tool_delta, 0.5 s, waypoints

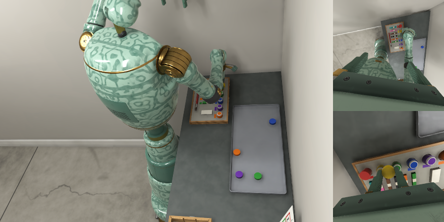R 28 1308 1370, 0 100 -1, -16 -1 -99, 34. L -138 752 1386, 0 100 0, 84 0 -54, 110. Base. Camera 1390, -17 72 68, 97 23 0

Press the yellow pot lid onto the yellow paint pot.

R490471510501500500490 L500500500 B500500500
